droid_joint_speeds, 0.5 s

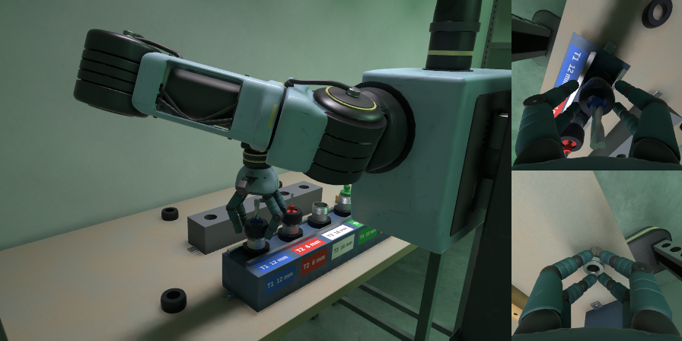R joints 92 116 -116 120 76 -69 -142, 259 -486 44, 0 0 -100, -86 51 0, 7, tips 20 -12 129, 19 11 130, -19 9 130, -19 -7 128. L joints 110 44 -116 132 -87 71 113, 332 121 140, 0 0 -100, 89 46 0, 48, tips 19 32 131, 19 -32 131, -19 -32 131, -19 32 131. Torso joints 705. Base. Camera -195 601 490, 71 -64 -31, -66 -75 2

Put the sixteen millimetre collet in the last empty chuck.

[0.00, 0.00, 0.00, 0.00, 0.00, 0.00, 0.00, 0.88, 0.001, -0.003, 0.000, 0.000, 0.005, -0.001, 0.000, 0.010, 0.000, 0.000, -0.006, -0.001, 0.03, -0.01, -0.03, 0.00, 0.01, -0.02, 1.28, 0.72, 0.000, -0.020, -0.001, 0.000, 0.016, -0.001, 0.000, 0.011, -0.001, 0.000, -0.017, -0.001, 0.000, 0.000, 0.000, 0.000]
